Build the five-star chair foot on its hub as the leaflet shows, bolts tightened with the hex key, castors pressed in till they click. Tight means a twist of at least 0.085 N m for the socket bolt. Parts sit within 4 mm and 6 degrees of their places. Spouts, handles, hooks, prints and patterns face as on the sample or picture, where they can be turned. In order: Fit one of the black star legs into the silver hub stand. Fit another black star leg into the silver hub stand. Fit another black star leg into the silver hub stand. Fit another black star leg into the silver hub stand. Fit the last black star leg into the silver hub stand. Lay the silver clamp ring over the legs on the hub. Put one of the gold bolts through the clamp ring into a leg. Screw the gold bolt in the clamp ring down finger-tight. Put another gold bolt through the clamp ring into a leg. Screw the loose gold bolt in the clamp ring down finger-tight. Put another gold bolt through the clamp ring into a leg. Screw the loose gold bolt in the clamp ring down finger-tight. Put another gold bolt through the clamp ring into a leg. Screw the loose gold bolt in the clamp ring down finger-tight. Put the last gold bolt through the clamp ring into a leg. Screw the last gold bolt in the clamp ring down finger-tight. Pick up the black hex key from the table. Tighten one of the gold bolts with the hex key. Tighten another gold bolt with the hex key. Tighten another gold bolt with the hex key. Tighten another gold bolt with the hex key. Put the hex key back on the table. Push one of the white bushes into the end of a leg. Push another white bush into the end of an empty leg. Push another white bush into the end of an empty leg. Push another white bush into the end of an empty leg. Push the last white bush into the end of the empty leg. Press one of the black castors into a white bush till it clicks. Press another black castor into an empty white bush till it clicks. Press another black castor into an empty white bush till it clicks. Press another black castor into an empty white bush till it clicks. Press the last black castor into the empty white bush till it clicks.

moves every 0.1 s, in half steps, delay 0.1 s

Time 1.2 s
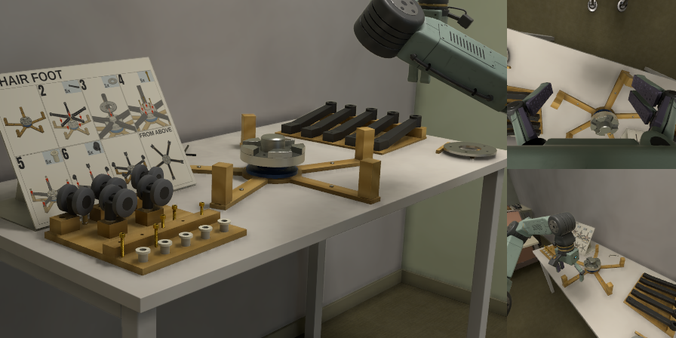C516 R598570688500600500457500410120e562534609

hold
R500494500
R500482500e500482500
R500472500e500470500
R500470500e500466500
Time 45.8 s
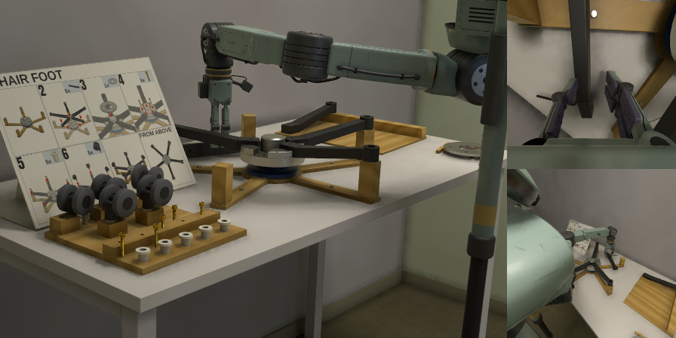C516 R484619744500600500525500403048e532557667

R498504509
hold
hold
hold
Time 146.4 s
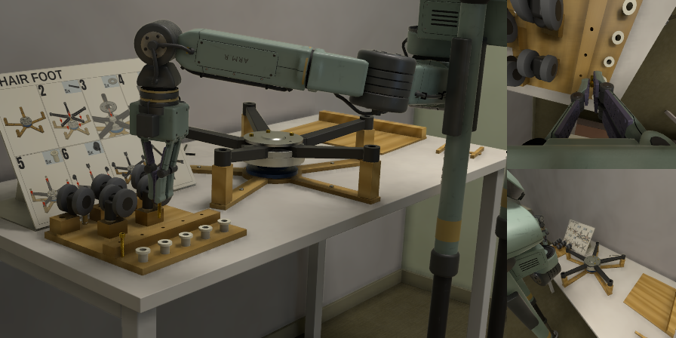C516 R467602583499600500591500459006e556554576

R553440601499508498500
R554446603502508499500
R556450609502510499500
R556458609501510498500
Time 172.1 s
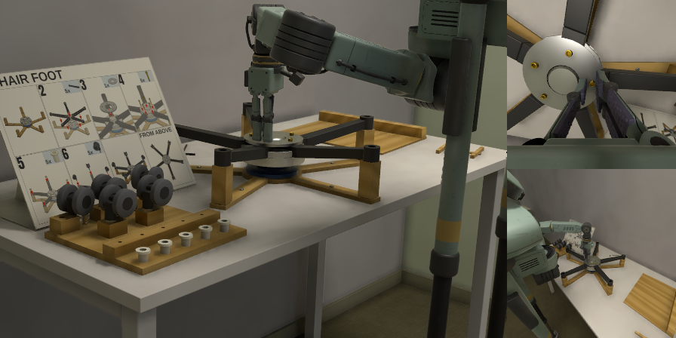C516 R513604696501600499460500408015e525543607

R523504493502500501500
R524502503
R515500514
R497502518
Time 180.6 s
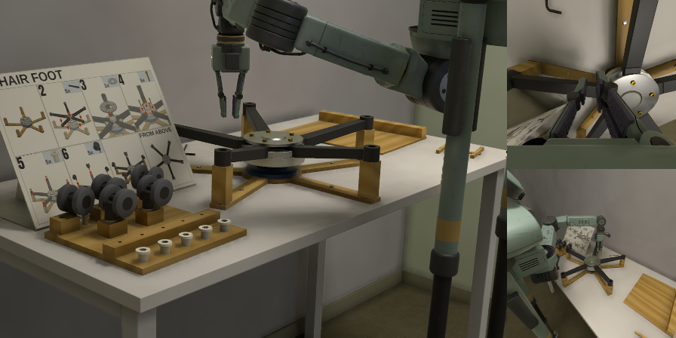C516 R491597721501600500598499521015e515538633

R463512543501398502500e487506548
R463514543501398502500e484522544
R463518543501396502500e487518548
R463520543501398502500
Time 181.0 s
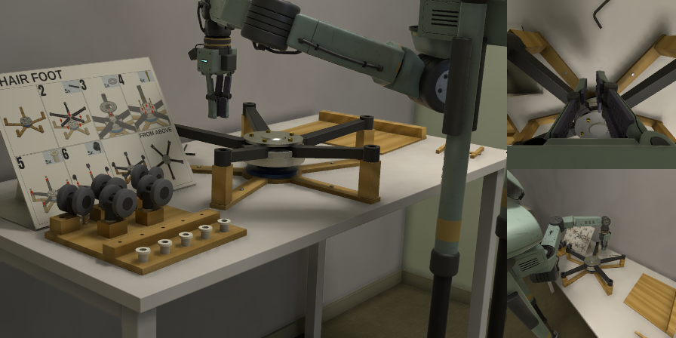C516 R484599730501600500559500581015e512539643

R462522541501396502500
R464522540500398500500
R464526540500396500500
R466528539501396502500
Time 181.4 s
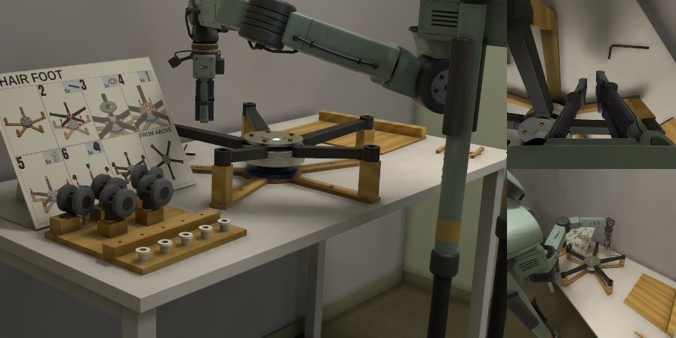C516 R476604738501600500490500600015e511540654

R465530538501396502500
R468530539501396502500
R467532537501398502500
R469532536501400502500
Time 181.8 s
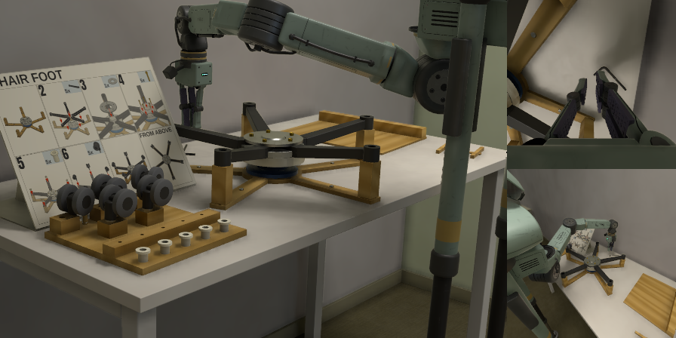C516 R468611747500600500420500560015e511543668

R470532532501406502500
R477534528500424500500
R483538520500446500500
R491536511501472502500
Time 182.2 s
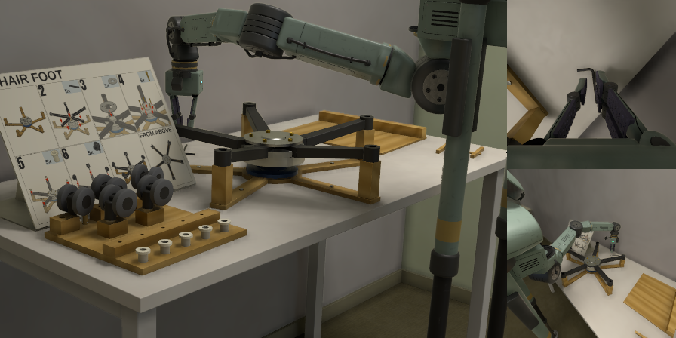C516 R464617752501600500401501513015e511546676

R495532504
R499520502
R500508500500500500500
hold
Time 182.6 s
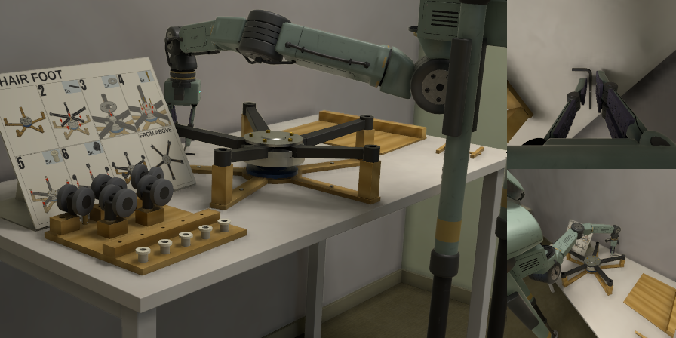C516 R463623753500600500400500505015e511550678

hold
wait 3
R500508500
R502516501
R502522501
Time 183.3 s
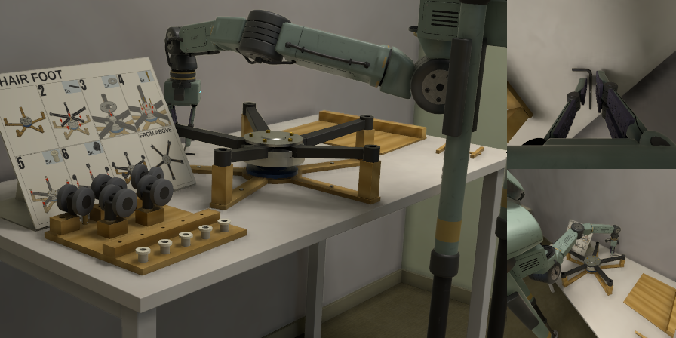C516 R463623753500600500400500505015e511550678

R502520501
R500520500
R500516500
R500508500
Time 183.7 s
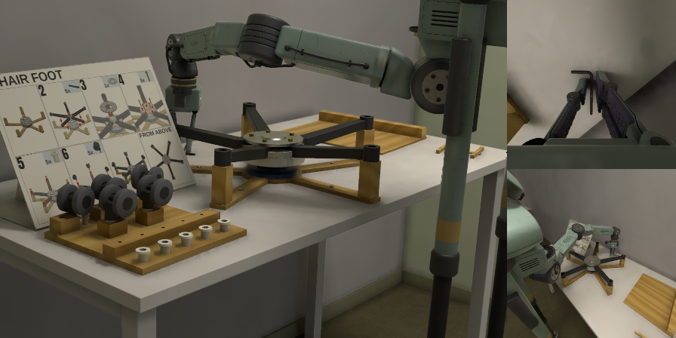C516 R463627753500600500400500505015e510552678

hold
hold
R500510500500502500493
R500510500500502500493
R500510500500500500493
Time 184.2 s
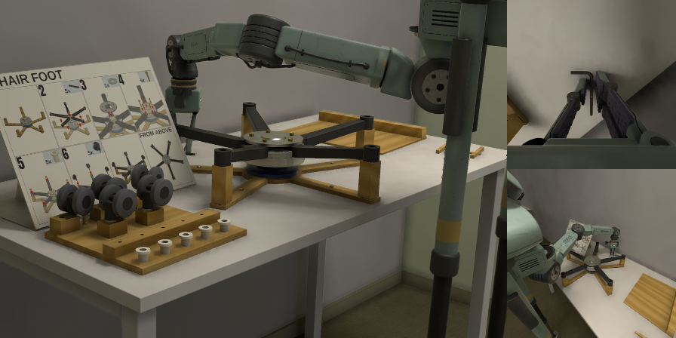C516 R463627753500600500400500505014e510552678

R498510501500500500494
R498508501500500500494
hold
hold
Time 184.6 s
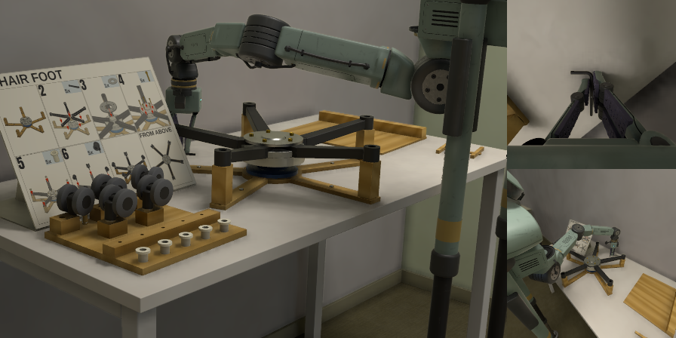C516 R463628754500600500400500505006e510552678

hold
hold
hold
hold
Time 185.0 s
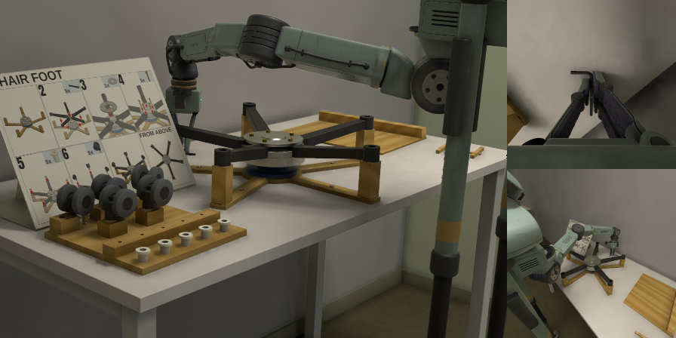C516 R463628754500600500400500505005e510552678

hold
R498494499
R499478498500502500500
R507450494500510500500
R517430487502524499500e505452474
R530424474502552499500
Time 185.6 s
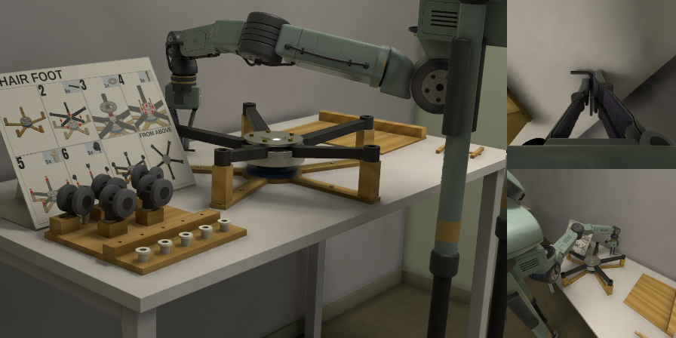C516 R463623753500600500400500508005e511550677

R542428465501580498500
R552434457501596498500
R557440452501600498500
R564448448501600496500e500488423
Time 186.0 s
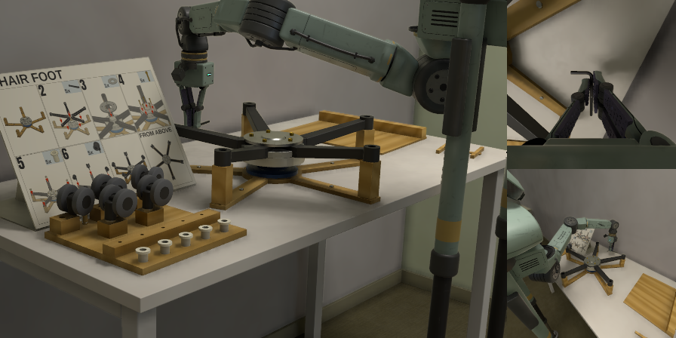C516 R471608746500600501416499555005e511539665

R567454444500602494500e498506423
R568462442500602494500e500510425
R571468439501604496500
R571482439499600496500
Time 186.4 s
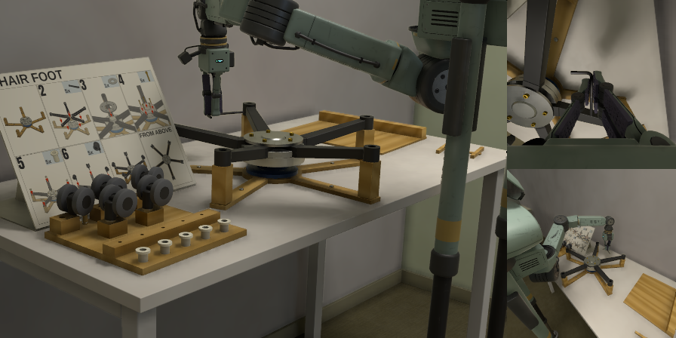C516 R485599735503600501473500596005e512537649

R571494439498600494500
R566508443498592494500
R557516452499580496500
R540520467497560497500
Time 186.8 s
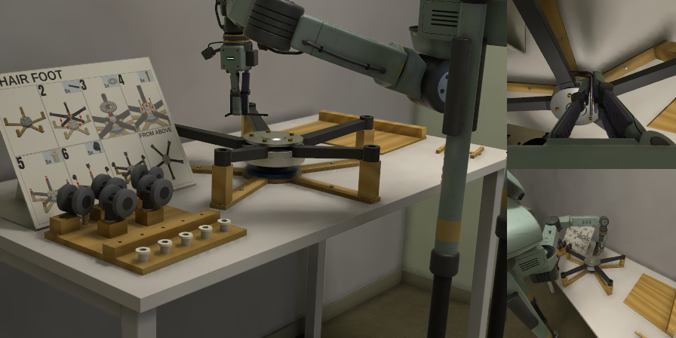C516 R499597723505600498540500592005e514538636

R525520480497540497500
R514522490499520498500
R508526493
R503526497
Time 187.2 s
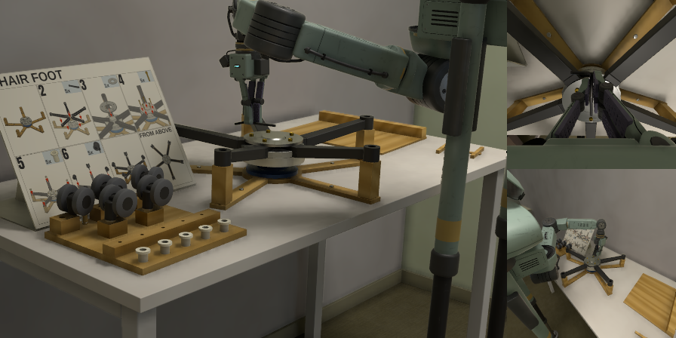C516 R505601718505600495566500575005e514542631

R501522498
R500512500
R500504500
hold
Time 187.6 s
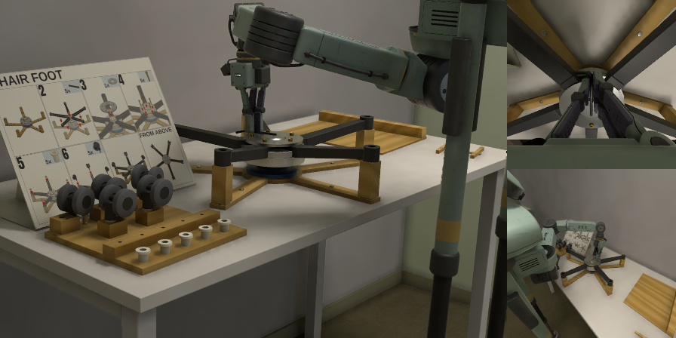C516 R506605718505600496567500575005e513544631

hold
R500500500500500500510
R500500500500500500504
hold
hold
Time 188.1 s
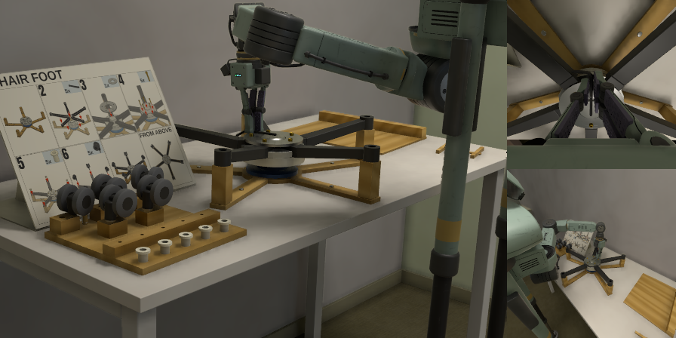C516 R506605718505600496567500575010e513544631

hold
hold
R500504500
R500504500500500500490
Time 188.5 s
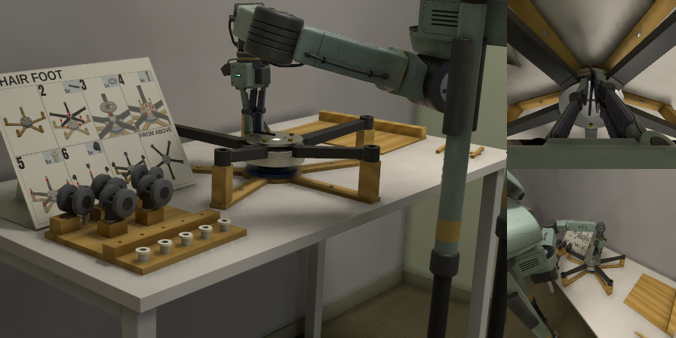C516 R506605718505600496566500575010e513544631

hold
hold
R500504500
hold
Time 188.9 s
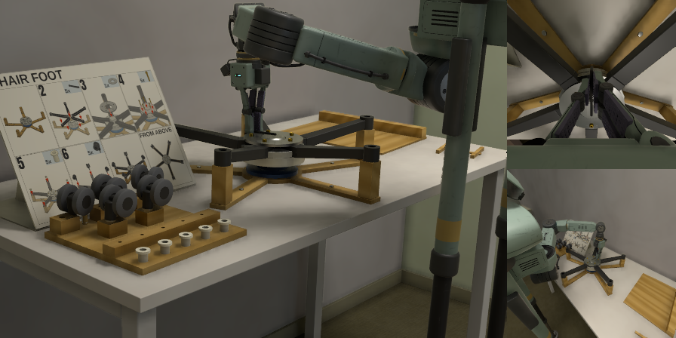C516 R505605717505600495566500575005e513544631

hold
hold
hold
hold
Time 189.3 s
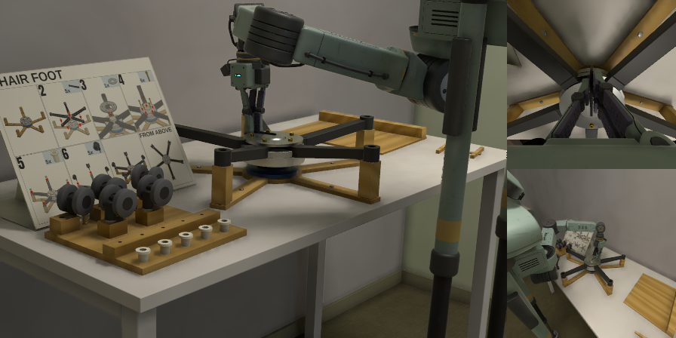C516 R505605717505600495566500575004e513544631

hold
R501492502
R501476502
R500454500
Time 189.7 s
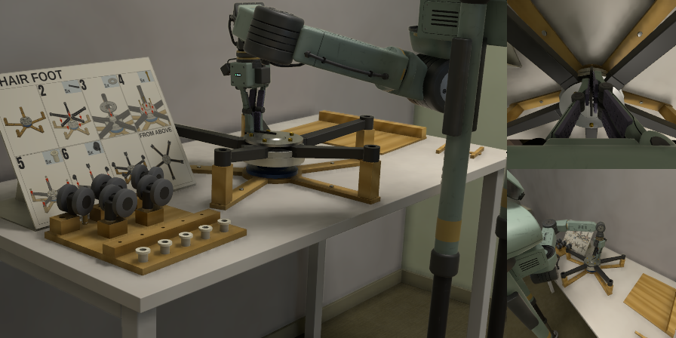C516 R505604718505600496566500575004e513544631

R505442494
R527456477501500502500
R553480453501500504500
R573496436502500506500e531494430
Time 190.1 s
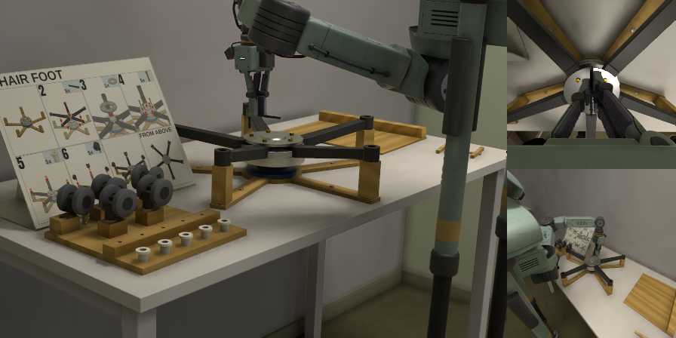C516 R510595713503600496566501575004e517538626

R581498428502498506500e536498425
R579500430501498504500
R571502439501500502500
R553504455501500502500
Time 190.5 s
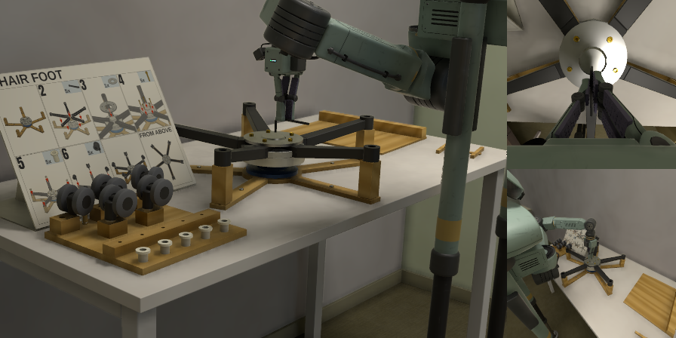C516 R524594701499600498566502575004e523537614

R533502471
R517502487
hold
R500500500
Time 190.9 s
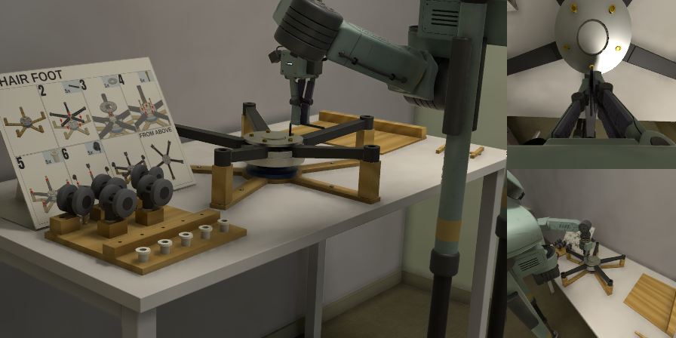C516 R531595695498600498566503575004e527537607

hold
hold
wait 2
R500504500
R501510498498500501500
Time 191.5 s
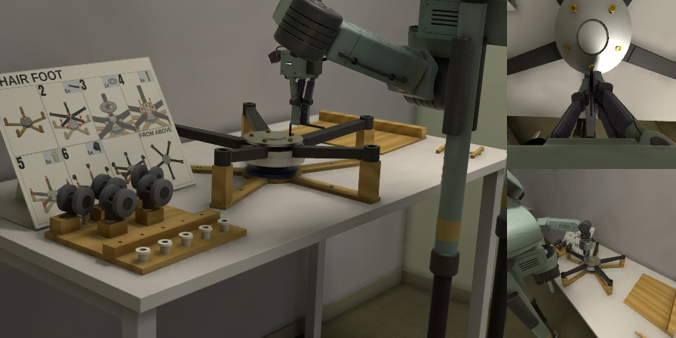C516 R531595695498600498566503575004e527537607

R501512498
R500510500
hold
R500504500
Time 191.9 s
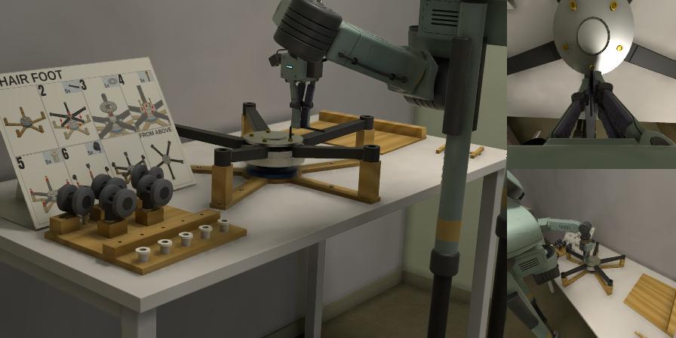C516 R531597695498600497566503575004e527538607

hold
hold
R497502497500518500500
R494502495500538500500
R492502494500558500500
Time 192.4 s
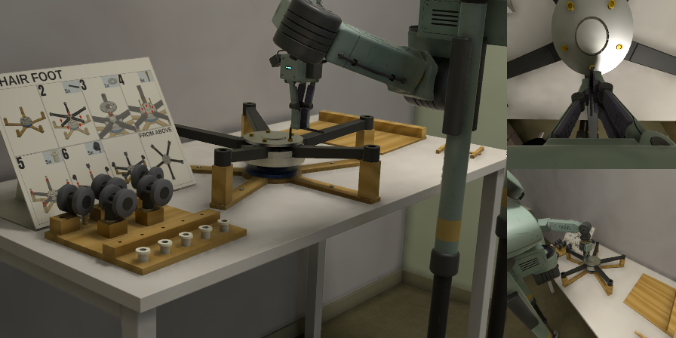C516 R531597695498600497572503570004e527538607

R489502493500572500500
R488502493500578500500
R488502495500580500500
R487502498500578500500
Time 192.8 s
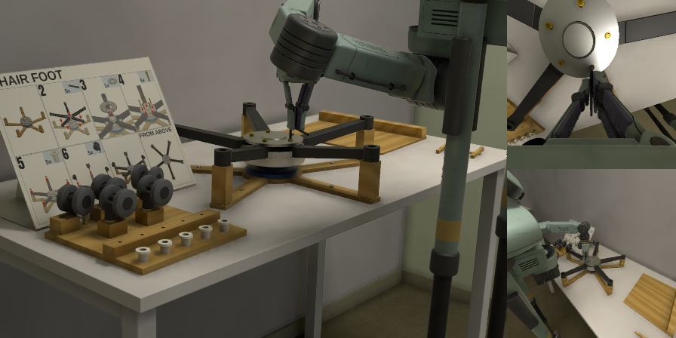C516 R528597694497600499598503520004e525548605

R487502500500578500500e503506495
R486502502500578500500e503502495
R488500502501578502500e499512498
R489500503501578502500e493524504
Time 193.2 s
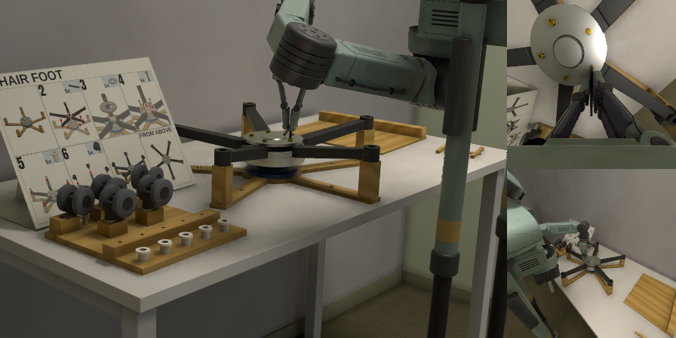C516 R526597694497600501596503473004e525549604

R489500505500578500500e499502502
R490500507500578500500e498498507
R490500509500580500500e492512509
R493500511500578500500e493504506
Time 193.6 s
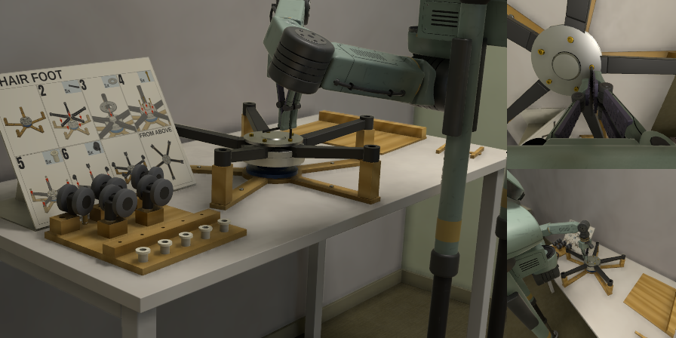C516 R524597695498600502567503426004e525551604

R493500511500578500500e497492505
R495500512501578502500e494500508
R497500511501578502500
R500500513500580500500e490508509
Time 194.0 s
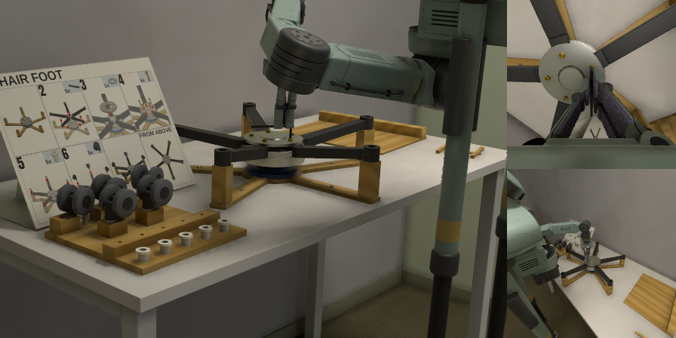C516 R522597697499600503520503402004e523552606

R500500513500576500500e496490507
R501500496500474500500e503500495
hold
hold
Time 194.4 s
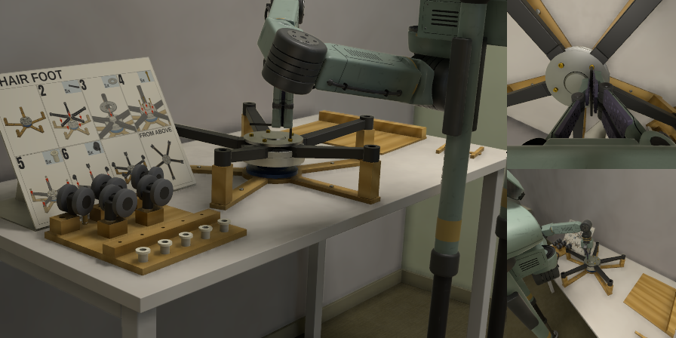C516 R522597698499600503507503400004e522552608

hold
hold
R500500500500510500500
R501500502500522500500
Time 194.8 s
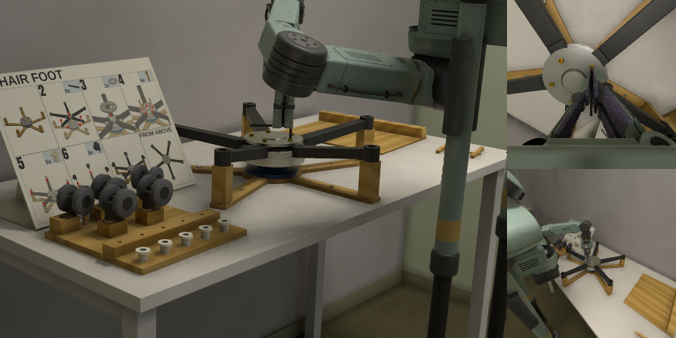C516 R522597698499600503509503400004e522553607

R501500504500530500500e500490506
R501500504498528501500e504472501
R501500502500518500500
hold
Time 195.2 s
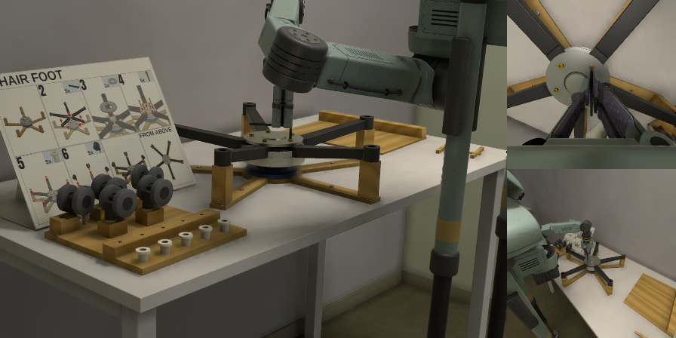C516 R522597698499600503491503400004e522551608

hold
hold
R501498498500494500500
R501498498500488500500
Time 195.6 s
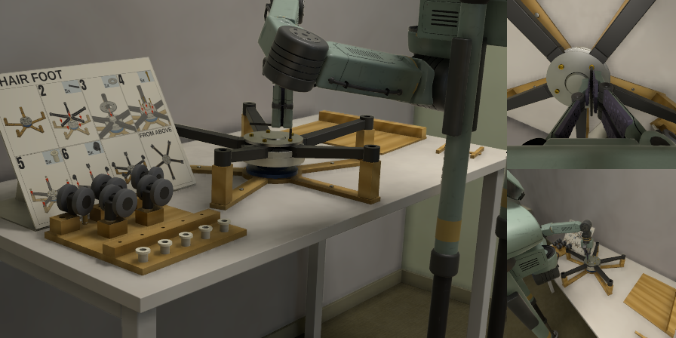C516 R522597699500600503490503401004e522551607

R501490498500488500500
R500482500500488500500
R497484509499474498500
R491494517500452500500
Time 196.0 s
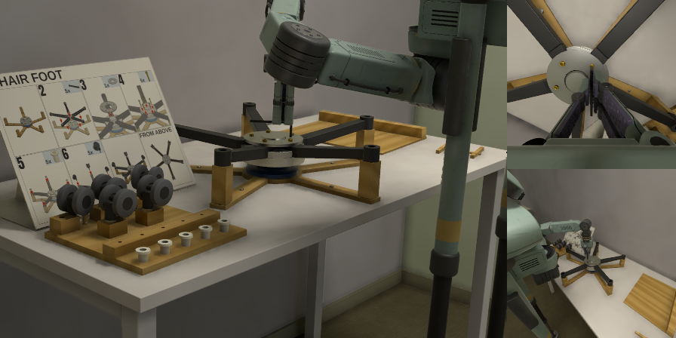C516 R522594699500600503504503400004e523548608

R487500527500428500500e499456523
R486500529500412500500
R485498534500400500500
R484500538501394502500
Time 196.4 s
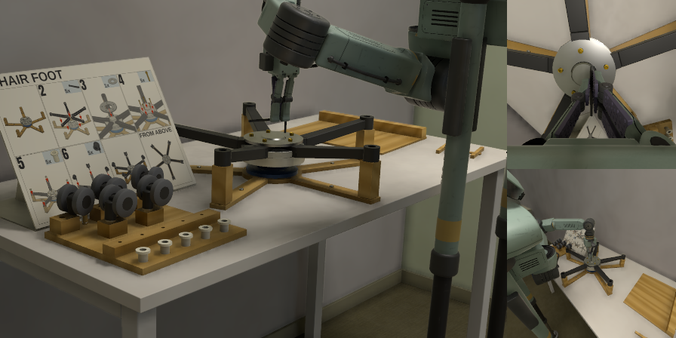C516 R520594704498600502551503414004e523541612

R484500536501398502500e485484540
R485500534501402502500e482498537
R486502529502416499500e478516532
R490500522500434500500e485510525
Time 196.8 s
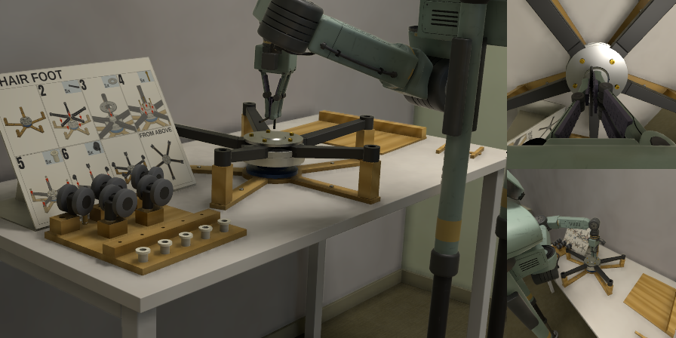C516 R516595711497600500595503468004e520536620

R494500514500456500500e491504517
R497500509501472502500
hold
R500500500500496500500
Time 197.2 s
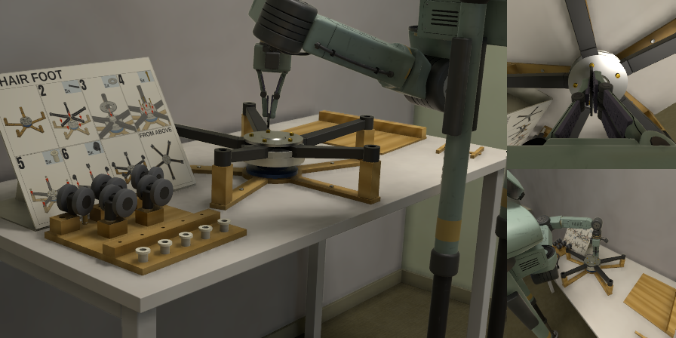C516 R515595714497600500600503496004e518537624

R498500501
hold
hold
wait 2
R500506500
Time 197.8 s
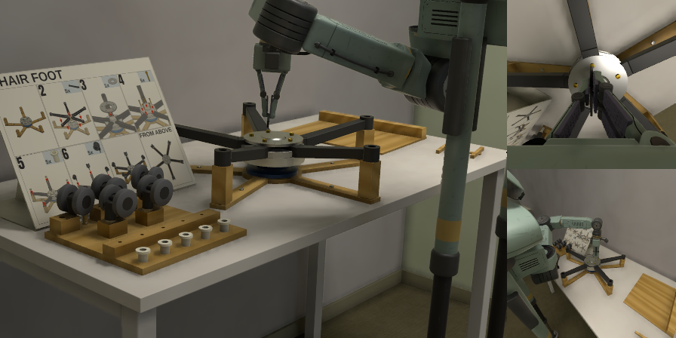C516 R515595714497600499600503497004e518536624

R501510502501500498500
R501512502
R500510500
hold
